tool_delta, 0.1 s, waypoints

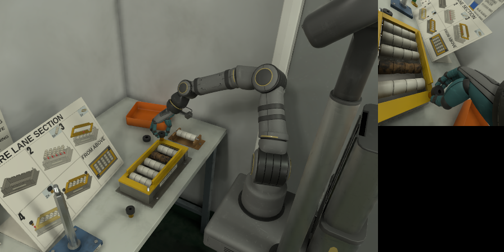R -88 732 970, 1 100 1, -99 1 -16, 20, tips 13 23 104, 21 54 105, 6 56 105. Base. Camera 1582, 2 58 82, 100 -3 0

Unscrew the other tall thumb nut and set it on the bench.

R499501499498501412486t502530487i498487496m499485494 B501500500
